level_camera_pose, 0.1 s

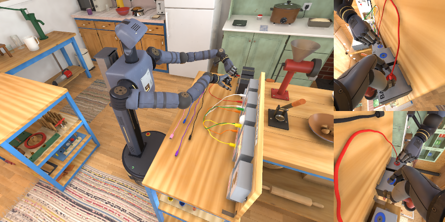R 403 773 995, 76 58 -31, 38 0 93, 12, tips 16 28 124, 15 66 125, 7 44 74, -10 40 66, -22 39 59. L 494 775 1152, 78 53 -32, 38 0 92, 12, tips 15 -28 125, 15 -66 125, 6 -43 74, -10 -40 66, -22 -40 60. Base. Camera 1691, -5 70 71, 100 7 0
R601693499576558469538500593012t500500500i500500500m500500500r500500500l500500500 L623694538578553468538500592012t500500500i500500500m500500500r500500500l500500500 B500500500

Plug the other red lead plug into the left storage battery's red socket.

Rt501500500i500499500r500499499 L623694538578553468538500592010t500497500i500502500r500500499
